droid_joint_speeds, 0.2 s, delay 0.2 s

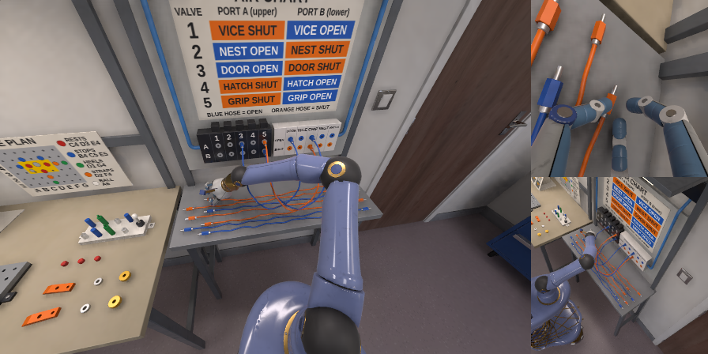R joints -151 -55 -111 103 -70 21 75, 607 279 29, 41 56 -71, 91 -21 36, 21, tips 0 -19 147, 16 9 147, -16 9 147. Torso joints 425. Base. Head -10 41. Camera 24 136 617, 74 -13 -66, -18 -98 0

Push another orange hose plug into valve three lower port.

[-0.09, 0.16, -0.27, 0.11, -0.21, -0.25, 0.37, 0.85, 0.000, 0.000, 0.000, 0.000, 0.000, 0.000, 0.000, 0.000, 0.000, 0.000, 0.000, 0.000, 0.00, 0.00, 0.00]
